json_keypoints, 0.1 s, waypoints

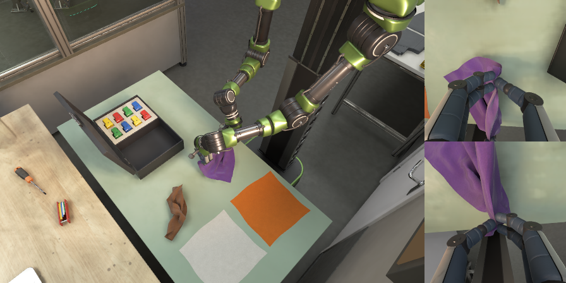R 387 -55 940, 0 0 -100, 0 -100 0, 0, tips 0 -8 144, 12 9 146, -12 8 146. L 577 -52 939, 0 0 -100, 1 -100 0, 0, tips 0 8 144, 12 -8 145, -12 -7 146. Base. Camera 1015 444 2084, -39 -39 -83, -74 67 3
{"right": {"points": [387.1, -55.0, 1060.4, 386.7, -45.0, 940.4, 386.8, -65.0, 940.4], "thumb": [0.0, -8.0, 143.9], "index": [11.5, 8.5, 145.7], "middle": [-11.5, 8.5, 145.8]}, "left": {"points": [576.8, -51.9, 1059.5, 577.2, -61.5, 939.5, 577.0, -41.5, 939.5], "thumb": [0.0, 7.6, 143.7], "index": [11.5, -8.3, 145.4], "middle": [-11.5, -7.3, 145.6]}, "base": [0.0, 0.0, 0.000]}

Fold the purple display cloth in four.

{"right": {"points": [386.4, -88.4, 1037.3, 386.1, -78.3, 917.3, 386.2, -99.0, 917.3], "thumb": [0.0, -7.0, 142.7], "index": [11.5, 8.1, 145.1], "middle": [-11.5, 7.6, 145.0]}, "left": {"points": [577.6, -84.5, 1037.1, 577.9, -95.5, 917.2, 577.8, -75.5, 917.0], "thumb": [0.0, 6.1, 142.6], "index": [11.5, -7.9, 145.2], "middle": [-11.5, -6.8, 144.9]}, "base": [0.3, -0.4, 0.000]}
